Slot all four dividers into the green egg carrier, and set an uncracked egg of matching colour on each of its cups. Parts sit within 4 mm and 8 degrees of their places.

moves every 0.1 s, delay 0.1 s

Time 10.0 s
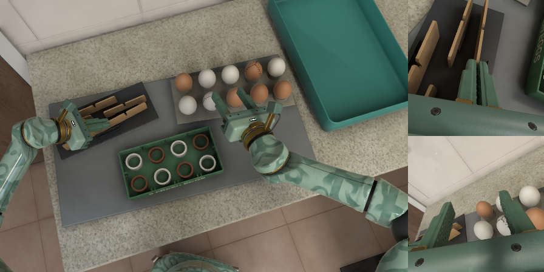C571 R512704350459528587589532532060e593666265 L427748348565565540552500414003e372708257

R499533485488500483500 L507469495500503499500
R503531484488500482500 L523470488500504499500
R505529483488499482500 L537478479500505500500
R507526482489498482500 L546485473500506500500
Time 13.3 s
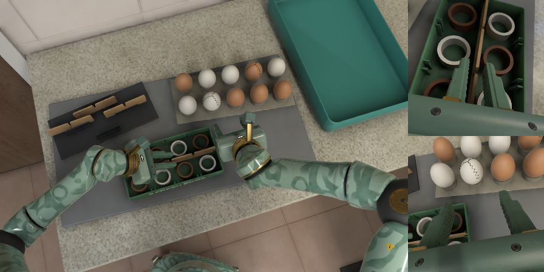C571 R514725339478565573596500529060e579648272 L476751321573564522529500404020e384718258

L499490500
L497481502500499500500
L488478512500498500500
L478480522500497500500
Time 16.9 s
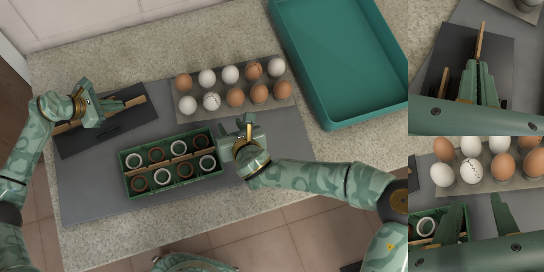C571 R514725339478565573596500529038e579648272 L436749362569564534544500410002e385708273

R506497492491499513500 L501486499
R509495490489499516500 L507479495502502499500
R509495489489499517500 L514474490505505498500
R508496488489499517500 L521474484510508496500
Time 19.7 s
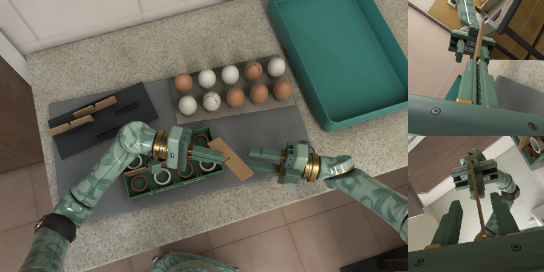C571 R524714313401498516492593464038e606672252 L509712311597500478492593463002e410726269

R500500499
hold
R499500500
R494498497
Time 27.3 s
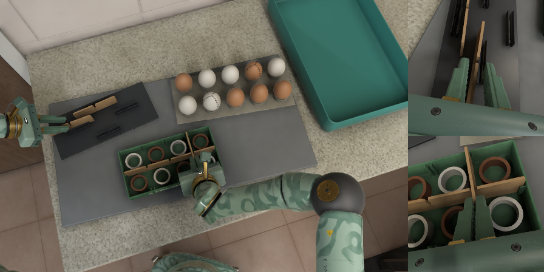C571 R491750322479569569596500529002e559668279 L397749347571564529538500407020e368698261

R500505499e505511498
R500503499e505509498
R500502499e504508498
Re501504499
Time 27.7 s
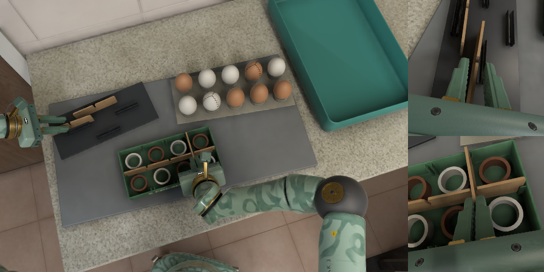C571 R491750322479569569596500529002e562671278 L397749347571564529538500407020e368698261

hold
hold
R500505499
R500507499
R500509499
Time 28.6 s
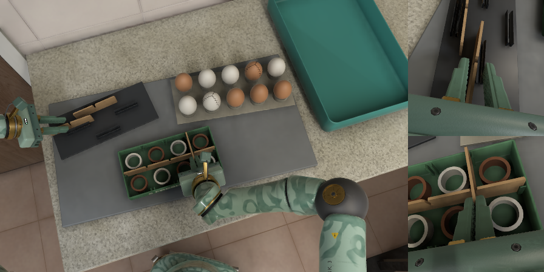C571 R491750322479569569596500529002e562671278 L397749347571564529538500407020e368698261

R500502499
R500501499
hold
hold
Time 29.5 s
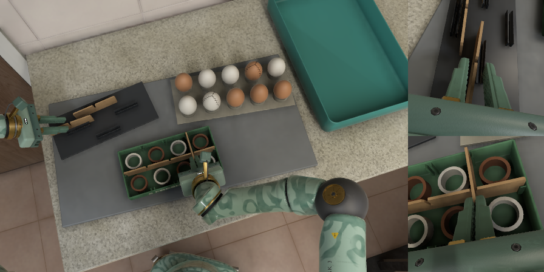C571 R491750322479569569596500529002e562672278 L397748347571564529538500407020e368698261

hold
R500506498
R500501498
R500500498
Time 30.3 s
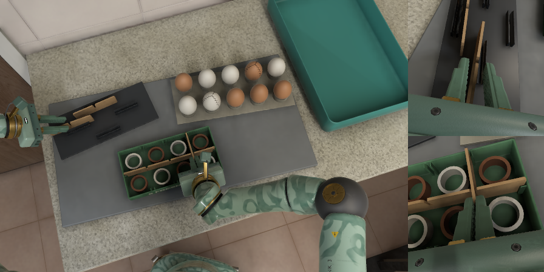C571 R491751322479569569596500529002e562672278 L397749347571564529538500407020e368698261

hold
hold
hold
R500498499 L500499499
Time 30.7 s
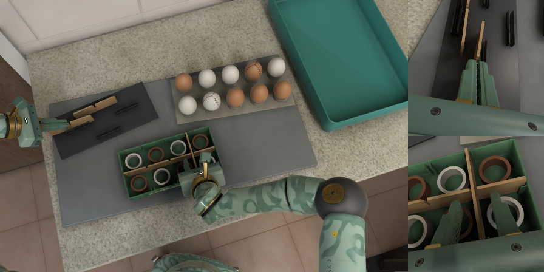C571 R491751322479569569596500529038e562672278 L397749347571564529538500407002e368698261

R501492497499500501500 L500494499
R503485495498500504500 L502487499
R505482494494500509500 L509479497502501499500
R507482494491500514500 L519475494505503498500
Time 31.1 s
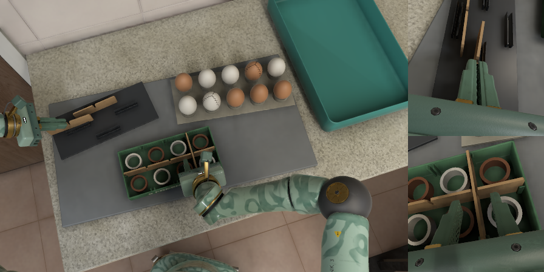C571 R491747321476570568596505529038e566668277 L398745347571564529538500407002e366696260

R510483494490499516500 L530476490509507496500
R511484494490499517500 L539479487512510494500
R512486494489499516500 L543482485513510493500e500512487
R513486495489500517500 L544483484513511493500e503515488
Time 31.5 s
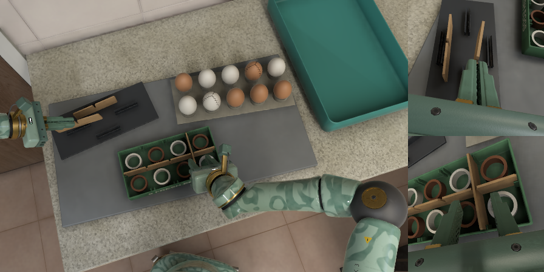C571 R495741318461571558592527528038e577665274 L409737344576558530530509405002e364695256

R514486495489500517500 L544485484513511493500
R515487496490499517500 L545485485514511493500
R515488496490499517500 L545486485514511493500
R516489496489499516500 L545487484514511493500
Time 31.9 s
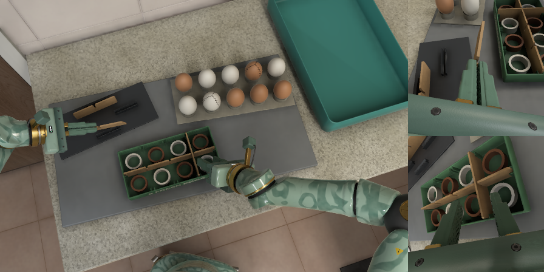C571 R501735317444568547582552523038e589661268 L427731338585545528517526405002e366702252

R516488496489499516500 L545488484514511493500
R516488496489500517500 L546488484513510493500
R516489496490500517500 L545488485513510494500
R516489496490499517500 L545488485514511494500
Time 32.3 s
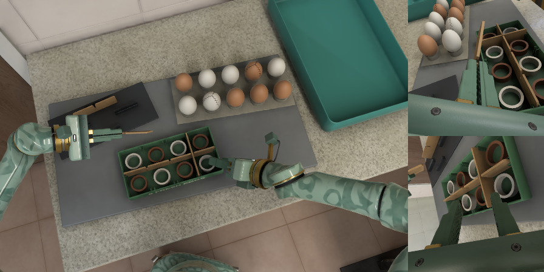C571 R507730315429560537568572514038e596655263 L446726332592532522506543410002e371709251

R516489496489499517500 L545488485514511493500
R515489496489499517500e507500494 L545489484513511493500
R515489496489499517500e513510491 L545490484513511494500
R516490496489499517500e515517488 L545489484514511494500e513508507
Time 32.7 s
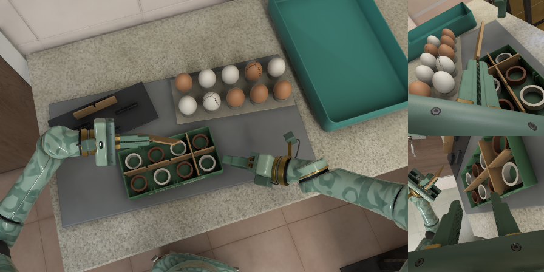C571 R514726314415546528548588502038e598652260 L465721326597520512498560420002e379716254

R517489497490500517500e514519487 L545489484514510494500e529516510
R516489497490500517500e514522486 L545490484513510494500
R515489497490499517500e511523488 L545491484513511493500
R516489497490499516500e511523486 L544491485514511494500
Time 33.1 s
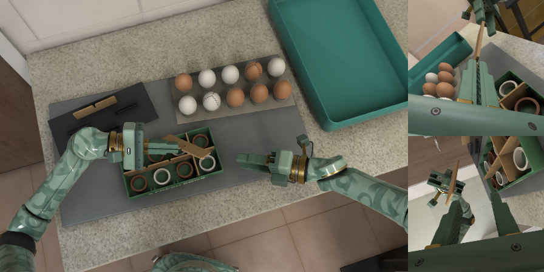C571 R521721313406528521526596488038e604660255 L484717319599511501492575434002e391722259

R515488497489499516500e508522489 L543491485514511494500
R512486498489500517500 L541491485513510494500
R502489500490500517500 L534493487513510494500
R493491502491500516500 L524495491512510494500
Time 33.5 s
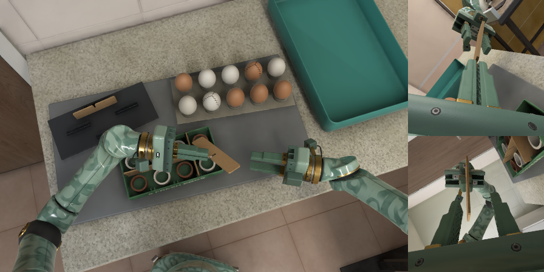C571 R527717311402508517504596473038e608668251 L502714313599503487491587452002e403726265

R492495502494499510500 L512497495508507496500
R496498501 L504499498
R499499500500500501500
hold
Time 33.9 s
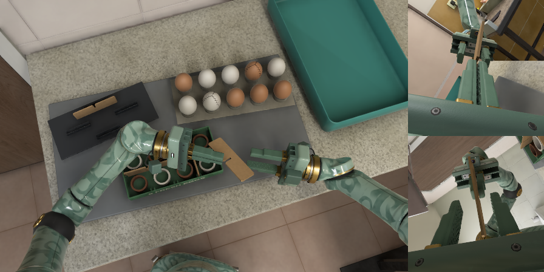C571 R525714312401495516490593464038e606673252 L509712311597500477492593463002e409725269

hold
R494498498
R487496495500501500500
R484495494
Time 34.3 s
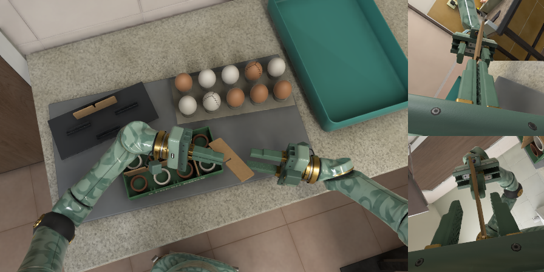C571 R525714312401495516489593464038e606673252 L509712311597500477492593463002e409725269

R486496494
R491498496
hold
hold
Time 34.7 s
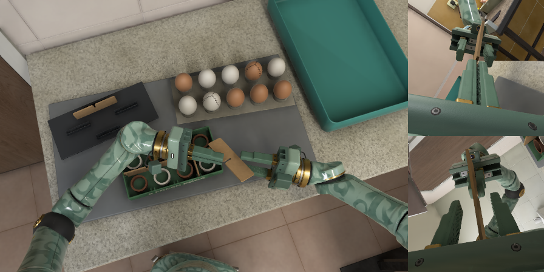C571 R519713310402495517489593465038e606673252 L509712311597500477492593463002e409725269

hold
R500499499500500500462
hold
hold
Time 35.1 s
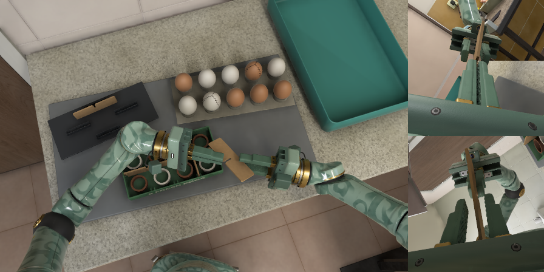C571 R519713310402495517489593464003e606673252 L509712311597500477492593463002e409725269

R500500500
hold
hold
L500499500500500500518
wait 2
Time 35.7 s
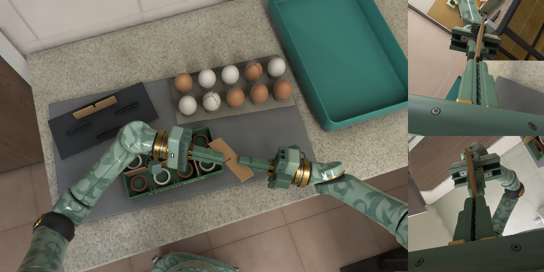C571 R519713310402495517489593464002e606673252 L509712311597500477491593463004e409725269

hold
R502500499 L493500501500499500500
R507500498 L482500504499498501500
R505502499502500496500 L471501508495496502500
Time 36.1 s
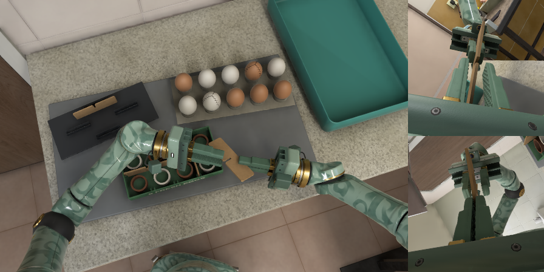C571 R519713310402495517489593464002e606673252 L508712311598500478491593463020e409725269

R495505500506500490500 L464503512490493504500
R485507502510500485500e496485508 L461505517487490505500
R480508502511500483500 L459506519486488505500
R480508503511501482500 L460508520486488505500
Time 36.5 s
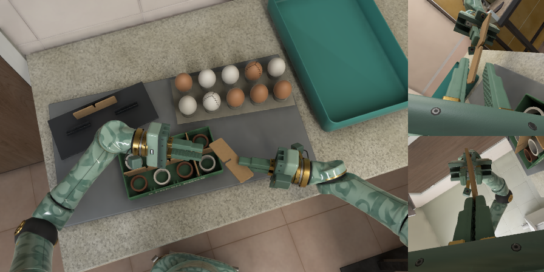C571 R518715310402505518500596472002e606670252 L494714316599503487491587452020e398723265

R481507503510501482500 L461508520486488506500
R482506503510501483500 L462508520486489506500
R481507503511500483500 L461508521486489506500e481491492
R480507503511500483500 L461509522486488506500
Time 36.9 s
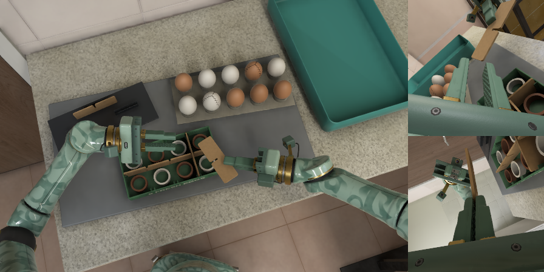C571 R510718311406526521524596486002e603664256 L478717324599510502494575434020e388720260

R480507503511500482500 L462509522486488506500
R481507502510501483500 L462510521486488506500
R481507502510501483500 L462510521486488506500
R481507503511501483500 L462510521486488506500
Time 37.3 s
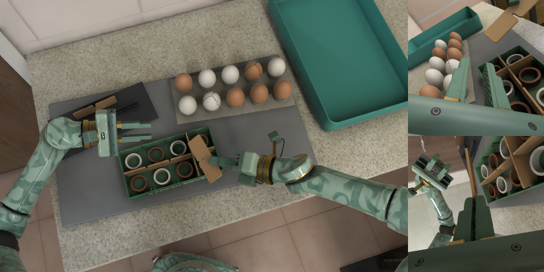C571 R502721313415544527546589501002e598658261 L462721333597520516501559419020e381715258

R481508504511500482500 L462511521486489506500
R481508503511500482500 L461511522486489506500
R482508503511501483500 L462511521486488506500
R482508503511501483500 L462512521486488506500
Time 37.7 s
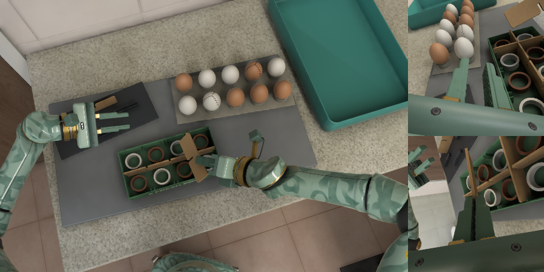C571 R494724314428559536567573513002e587652268 L446725342592531525511542410020e375709258

R482509503510501483500 L463512521486488506500
R482509503510500482500 L463513522486488507500
R482510503511500483500 L463514522486488507500
R483510503511501483500 L463515521486489506500
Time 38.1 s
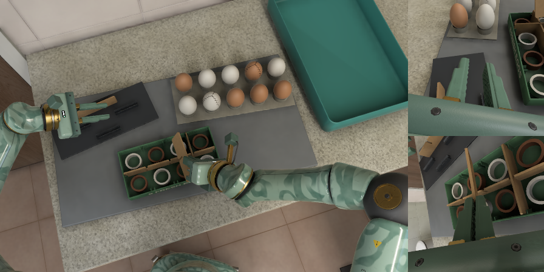C571 R485729316446570547584549523002e566644276 L428731352582546533525522406020e371702263

R483511503511501483500 L465517520486489506500
R484512503511500483500e450498505 L469518517486488507500
R485513502511500483500e462512505 L478517512487488507500
R488514501511501483500e469521505 L487513507490490505500
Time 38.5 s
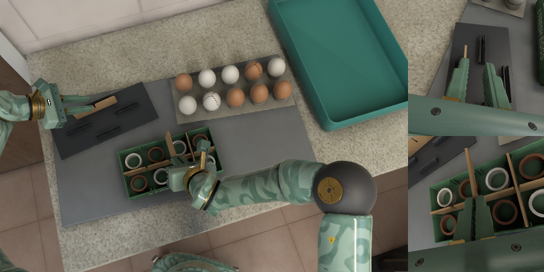C571 R479733317461572558592527528002e550642278 L416737359574558534537507408020e372699268

R493513500510501483500e475524504 L495506503495495503500e503500503
R497511500508500487500e483520502
R498505499504500493500e493512501
Re497503500
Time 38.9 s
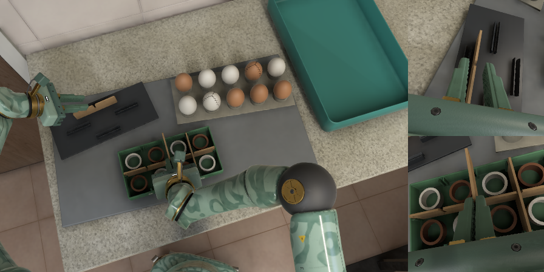C571 R475739317478570568596502529002e540651279 L412741361568564534545500411020e373698270

hold
R501500500
R501501500 L501501500
R500504498501500500500e505509502 L502505499
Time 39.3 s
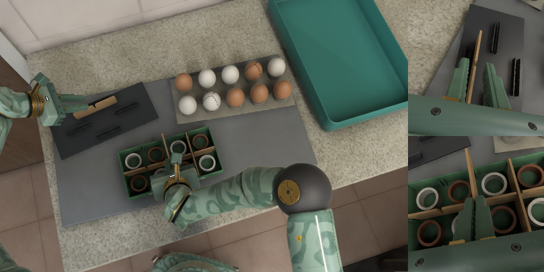C571 R475739317479570569596500529002e539652279 L412741361568564535545500411020e373699270

R500506498e507516502 L502508499
R500508499e509518502 L503510499
R501509500e506516501 L503510500
R500511499e506516501 L502509500
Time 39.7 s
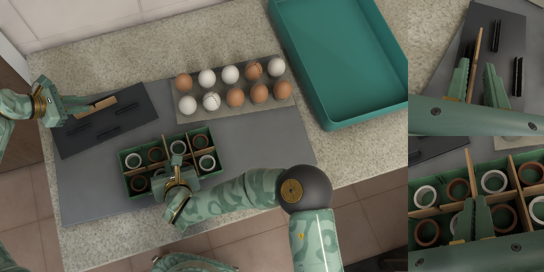C571 R475741317479569569596499529002e541657280 L413744361568564535545500411020e374700270

R500514499e504519500 L502509501500501500500
R500517499e504520500 L503511501
R500515500e504519499 L503506502
R501516499e505519499
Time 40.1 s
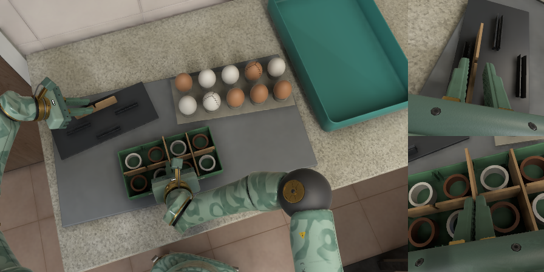C571 R475746317479568570596499529002e543664280 L414747361569564534544500410020e377701271

R501517499498499500500e505517499
R500520499e503519498
R500522500e502518498
R500523500e500515498
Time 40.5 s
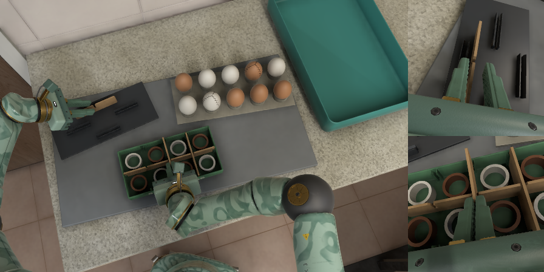C571 R475747317478564573596499530002e546670280 L414748360569564534544500410020e377702271

R500521500e502513498
R500517500e503510498
R500514501e502507499
hold
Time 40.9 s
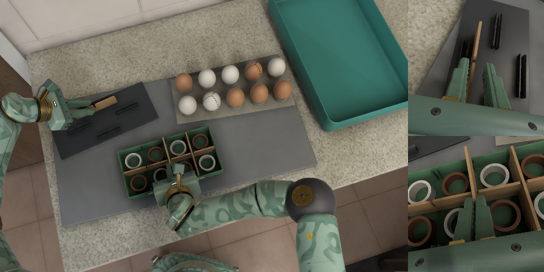C571 R475747317478564573596499529002e548674279 L414748361569564534544500410020e377702271

hold
hold
L499501502
hold
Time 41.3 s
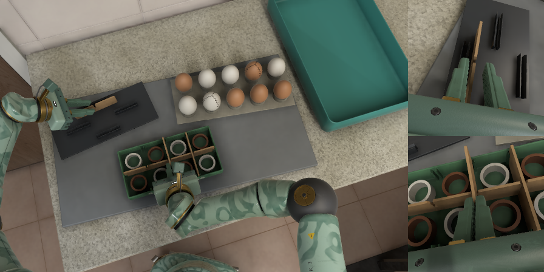C571 R475747317478565573596500530002e549674279 L414748361569564534544500410020e377702271

hold
L499502503
L499502504
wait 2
R500507500
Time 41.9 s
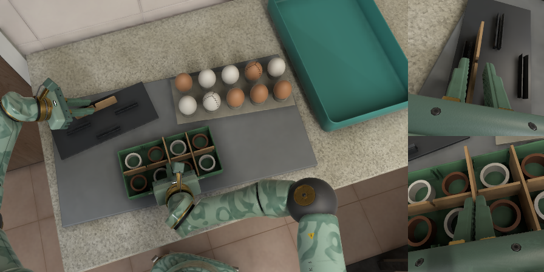C571 R475747317478565573596500530002e549674279 L414749361569564534544500410020e377702272

R500501500 L499501502
R500495501
R500491500
R500493499
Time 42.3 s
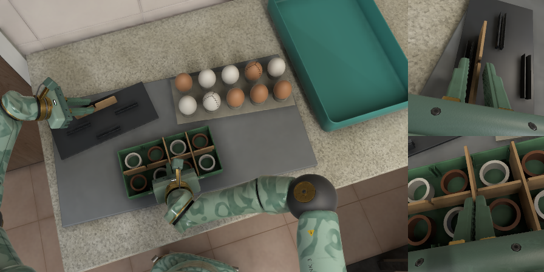C571 R475747317479569569595500530002e549672279 L414749362569564534544500410020e377702272

hold
hold
hold
hold
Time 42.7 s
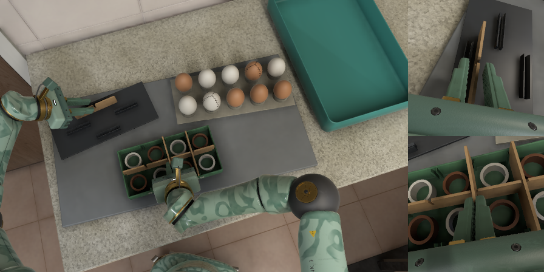C571 R475746317479569569595500530002e549671280 L414749362569564534544500410020e377702272

R500503500497501500500
R500505501495501499500
R500506501496501499500
R500506501498500499500
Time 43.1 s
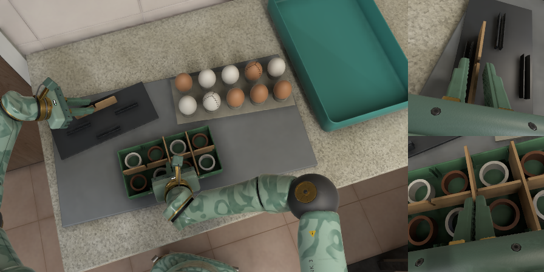C571 R475747317480572567596500529002e548671280 L414749362569564534544500410020e377702272

R500508499
R500509499498500500500
R500510499
R500510499
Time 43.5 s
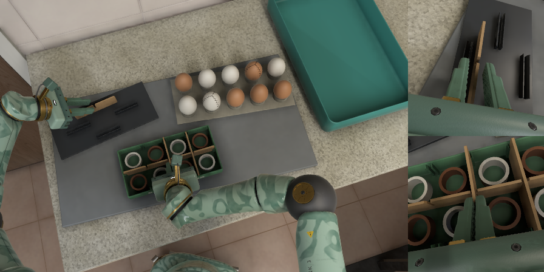C571 R475749317480573566596500529002e548672279 L414749362569564534544500410020e377702272

hold
hold
hold
R501505499
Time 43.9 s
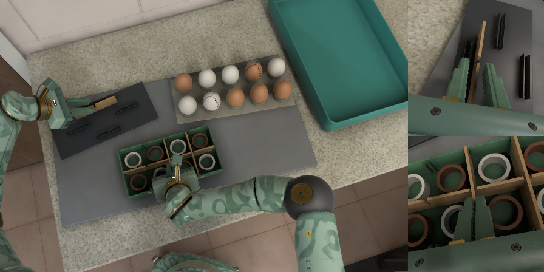C571 R475751317480573565596501529002e547673279 L414749362569564534544500410020e377702272

R501507499
R501504499
R501501500500500500500
hold
R500500500
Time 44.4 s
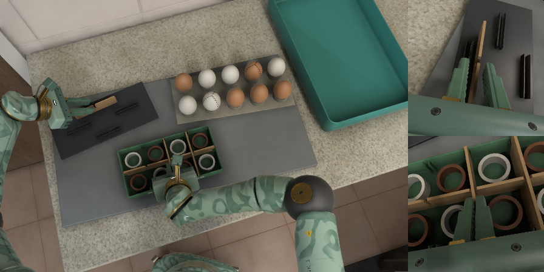C571 R475751317480573565596501529002e548673279 L414749362569564534544500410020e377702272

hold
hold
R501500499501500500536 L500500500500500500480
hold
hold
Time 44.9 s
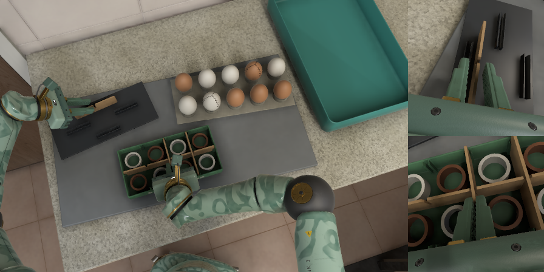C571 R475751317480573565596500529017e548673279 L414749362569564534544500410008e377702272

R500500500
R500499500 L500499500
R501492497499500501500 L500494500
R503484495498500503500 L502487499
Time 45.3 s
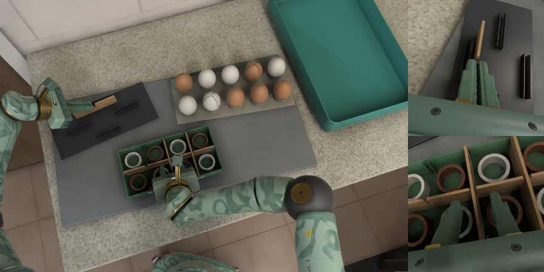C571 R475751317480573566596500529038e548673279 L414749362569564534544500410002e377702272

R507480494495500509500 L508479495502502499500
R511479493491500514500 L517474490505504498500
R515481494490500517500 L528475484510508496500
R518483495490500517500 L536477480514511494500
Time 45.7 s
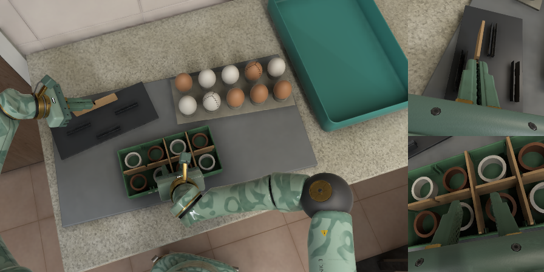C571 R478742315470575559595516528038e561668279 L418740359571562535541504409002e373700268

R519485496490500517500 L540480478515512493500
R519485496490500517500 L541482477515512493500
R520486497490500517500 L542484477515513493500
R521487497489500517500 L542485477515513493500e509517490
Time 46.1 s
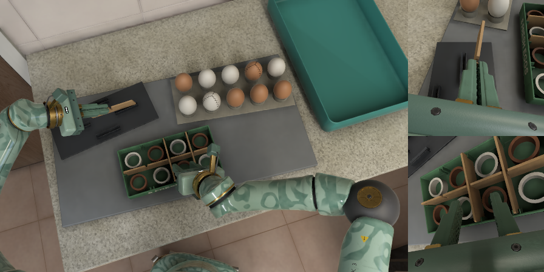C571 R485737313454573550589539524038e575666275 L432733352580550534528519406002e372703263

R522489497489500517500 L542485477515513493500
R521489497490500517500 L543486476515513493500
R521489497490500517500 L542487477515513493500
R521489497490500517500 L541488477514512493500
